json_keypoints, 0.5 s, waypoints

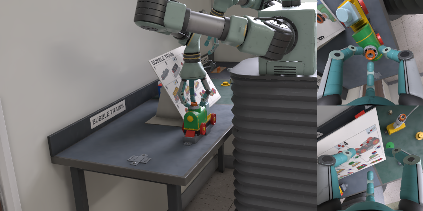R 455 -300 259, 45 -9 -89, -75 -57 -33, 73, tips 0 -45 147, 39 23 146, -38 23 146. L 334 143 134, 0 0 -100, -100 2 0, 40, tips 0 30 147, 22 -12 144, -26 -13 145. Base. Camera -212 1474 566, 44 -85 -29, -90 -44 -7
{"right": {"points": [400.4, -289.0, 365.6, 489.9, -273.0, 274.5, 419.6, -326.2, 243.8], "thumb": [0.0, -44.5, 146.6], "index": [38.9, 22.7, 146.5], "middle": [-38.4, 22.5, 146.4]}, "left": {"points": [333.3, 143.3, 253.7, 303.9, 144.0, 133.6, 364.0, 142.9, 133.8], "thumb": [0.0, 30.0, 147.0], "index": [22.2, -12.4, 144.3], "middle": [-25.7, -13.1, 144.7]}, "base": [0.0, 0.0, 0.000]}

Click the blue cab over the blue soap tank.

{"right": {"points": [399.0, -289.6, 365.2, 488.6, -273.2, 274.1, 418.1, -326.6, 243.4], "thumb": [0.0, -44.0, 146.7], "index": [39.4, 22.3, 146.1], "middle": [-39.1, 22.5, 146.2]}, "left": {"points": [333.0, 143.2, 264.8, 301.4, 144.0, 144.7, 365.6, 142.8, 145.0], "thumb": [0.0, 30.0, 146.9], "index": [25.5, -15.2, 146.2], "middle": [-25.7, -15.0, 146.5]}, "base": [0.1, 0.6, 0.000]}
